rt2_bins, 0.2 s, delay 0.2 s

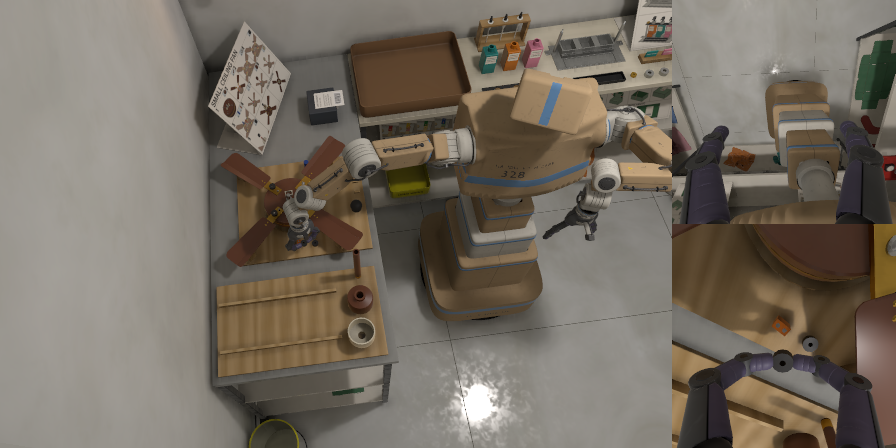R 159 -760 62, 0 0 -100, -45 89 0, 17, tips 0 -18 130, 0 15 130. L 282 92 152, 0 0 -100, 0 -100 0, 126, tips 0 75 146, 0 -74 147. Base. Camera 970 -629 1754, -46 -1 -89, 11 99 -7

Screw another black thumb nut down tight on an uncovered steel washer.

0 114 130 140 129 127 216 251 128 128 128 128 128 128 128 128 128 128 128 128 0 128 128 128 128 128 128 128 128 128
